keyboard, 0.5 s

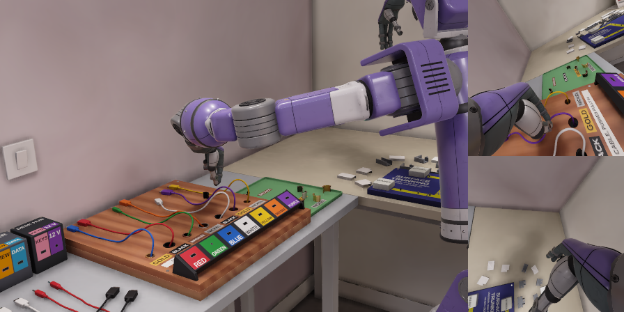R 519 208 1940, 9 88 -47, -22 48 85, 96, tips 15 -12 123, 21 106 124, 4 106 125, -13 107 122. L -71 520 1482, 6 100 -2, -33 0 -95, 0, tips 16 -39 122, 17 -53 123, 6 -44 71, -10 -40 63. Base. Camera 645, -1 29 96, 100 5 0

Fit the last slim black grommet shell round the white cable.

L> d25 f17 s36 i10 e27 j15 z4 thumb 0 4 1 index -1 -5 2 middle 0 0 1 ring 0 0 2
